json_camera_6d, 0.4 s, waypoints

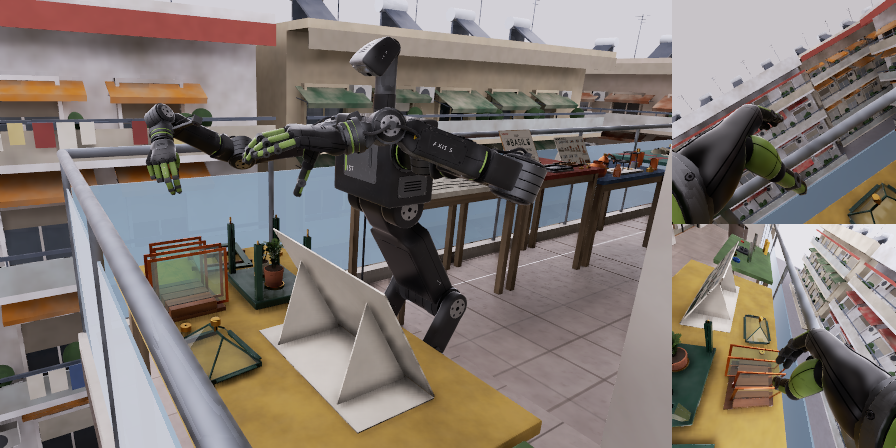R -433 -97 1288, 18 96 22, 16 19 -97, 18, tips 15 30 125, 23 63 125, 6 63 125, -10 40 66, -21 39 60. L -114 -93 874, -64 74 19, 73 51 46, 96, tips 15 12 123, 21 -106 124, 4 -106 125, -13 -107 122, -28 -104 102. Base. Camera 609, 3 -96 -29
{"right": {"position": [-0.433, -0.097, 1.288], "rotation": [0.971, -0.208, 0.121, 0.161, 0.189, -0.969], "gripper": 0.018, "thumb": [0.015, 0.030, 0.125], "index": [0.023, 0.063, 0.125], "middle": [0.006, 0.063, 0.125], "ring": [-0.010, 0.040, 0.066], "little": [-0.021, 0.039, 0.060]}, "left": {"position": [-0.114, -0.093, 0.874], "rotation": [-0.245, -0.436, 0.866, 0.725, 0.511, 0.462], "gripper": 0.096, "thumb": [0.015, 0.012, 0.123], "index": [0.021, -0.106, 0.124], "middle": [0.004, -0.106, 0.125], "ring": [-0.013, -0.107, 0.122], "little": [-0.028, -0.104, 0.102]}, "base": [0.000, 0.000, 0.000]}

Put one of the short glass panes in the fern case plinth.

{"right": {"position": [-0.444, 0.024, 1.306], "rotation": [0.841, -0.131, 0.525, 0.541, 0.251, -0.803], "gripper": 0.017, "thumb": [0.015, 0.030, 0.125], "index": [0.023, 0.063, 0.125], "middle": [0.007, 0.063, 0.126], "ring": [-0.010, 0.040, 0.066], "little": [-0.021, 0.039, 0.059]}, "left": {"position": [-0.113, -0.094, 0.875], "rotation": [-0.244, -0.435, 0.867, 0.724, 0.512, 0.461], "gripper": 0.096, "thumb": [0.015, 0.012, 0.123], "index": [0.021, -0.106, 0.124], "middle": [0.004, -0.106, 0.125], "ring": [-0.013, -0.107, 0.122], "little": [-0.028, -0.104, 0.102]}, "base": [0.000, 0.000, 0.000]}
